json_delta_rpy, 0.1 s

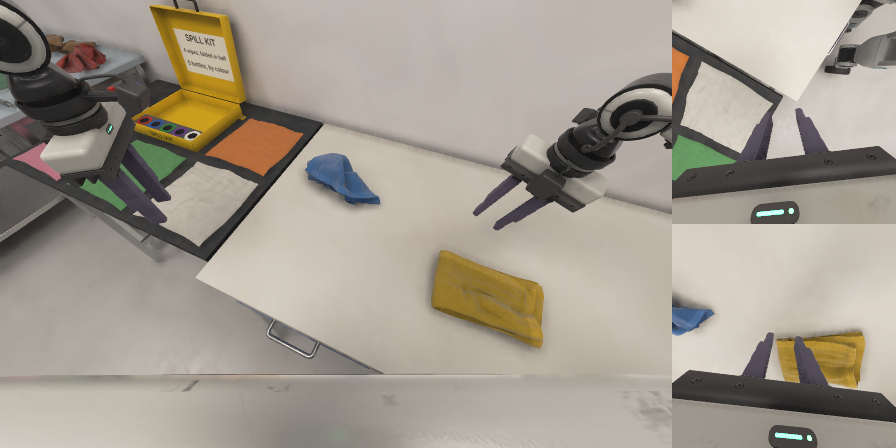R 452 -326 944, 13 14 -98, -63 -75 -19, 38. L 424 321 1013, 0 0 -100, -97 -24 -1, 42. Base. Head 0 54. Camera 143 0 1350, 58 0 -81, 0 -100 0

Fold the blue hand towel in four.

{"right": {"position": {"x": 13.1, "y": 15.6, "z": -3.1}, "rotation": {"roll": -0.5, "pitch": -0.1, "yaw": -1.1}}}
